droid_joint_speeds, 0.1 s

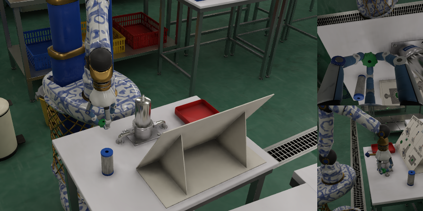R joints 22 6 -14 117 2 58 -76, 353 -207 84, -1 1 -100, 78 63 0, 31, tips 0 -25 146, 20 12 145, -20 11 145. Torso joints 436. Camera 1206 -857 887, -56 61 -56, 72 69 4

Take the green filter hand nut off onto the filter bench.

[0.09, 0.23, -0.02, 0.24, 0.10, -0.47, -0.18, 0.88, 0.000, 0.000, 0.000, 0.000, 0.000, 0.000, -0.010, -0.001, 0.009, 0.000]
